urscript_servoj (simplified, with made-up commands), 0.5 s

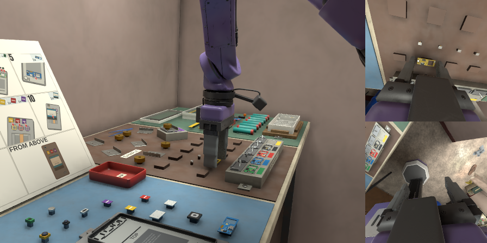R joints 151 68 69 122 1 -139 109, 338 -257 308, 0 0 -100, 0 -100 0, 94. L joints 133 16 27 105 -32 -52 92, 486 153 20, 0 0 -100, 56 -83 0, 56. Torso joints 687. Base. Camera -70 591 252, 83 -52 -21, -52 -85 3
right: servoj([2.6317, 1.1807, 1.2052, 2.1268, 0.0244, -2.4250, 1.9102])
right: rq_move(0)
left: servoj([2.3169, 0.2861, 0.4773, 1.8264, -0.5608, -0.9093, 1.6106])
left: rq_move(102)
set_torso([0.687])
set_base([0.000, 0.000, 0.0000])

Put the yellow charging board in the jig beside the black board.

left: servoj([2.3141, 0.2848, 0.4768, 1.8237, -0.5608, -0.9081, 1.6094])
left: rq_move(143)
set_base([0.000, 0.000, -0.0003])
